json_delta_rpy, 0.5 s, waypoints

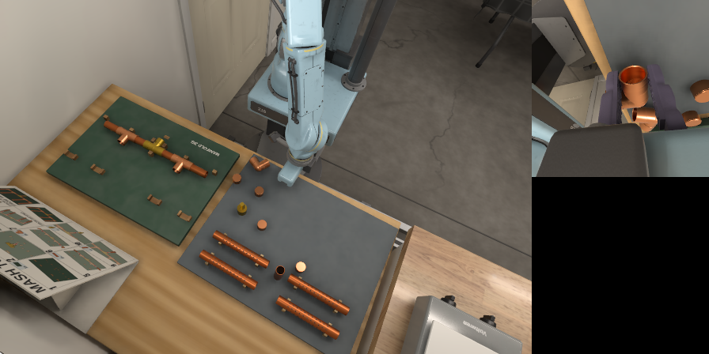R 390 161 41, 0 0 -100, 100 -7 0, 26. Base. Camera 873 254 883, -45 -17 -88, -46 89 7

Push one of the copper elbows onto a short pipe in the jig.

{"arm": {"position": {"x": 22.5, "y": -87.7, "z": 39.5}, "rotation": {"roll": -0.3, "pitch": 0.1, "yaw": -12.6}, "grip": 0.02}}
